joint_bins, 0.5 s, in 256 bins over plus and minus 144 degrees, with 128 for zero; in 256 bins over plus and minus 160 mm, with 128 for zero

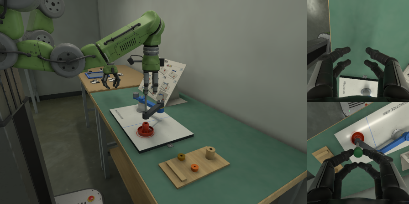R joints -7 -25 91 51 116 157 45, 467 -138 228, 1 6 -100, 25 97 6, 17, tips 19 -16 146, 18 17 147, -18 8 144, -18 -8 144. L joints 34 -24 49 88 119 148 -77, 353 386 100, -1 1 -100, 95 30 0, 36, tips 18 26 146, 18 -26 146, -18 -26 147, -18 26 147. Torso joints 823. Base. Camera 254 -807 461, 30 88 -38, 95 -32 2

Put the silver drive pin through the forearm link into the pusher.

128 128 126 129 129 127 129 4 128 128 129 128 129 128 128 130 129 128 126 129 128 128 128 128 128 128 128 72 128 128 128 128 128 128 128 128 128 128 128 128 128 128 128 128
